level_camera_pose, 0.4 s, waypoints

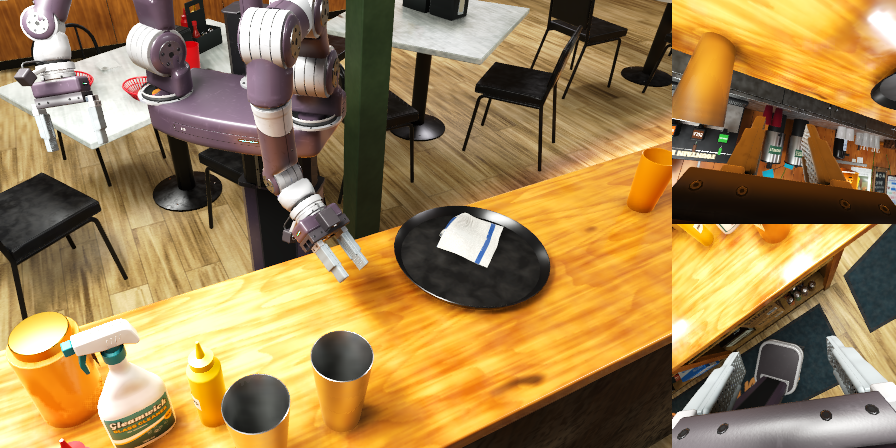R -522 540 943, 15 92 -37, -99 14 -5, 94. L 29 688 731, 59 52 -62, 71 3 70, 43. Camera 1802, 0 62 78, 100 0 0
R370635486515592463401514495094 L507672433559552438571503570043

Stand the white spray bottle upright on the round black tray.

L485670420552548429579504561043
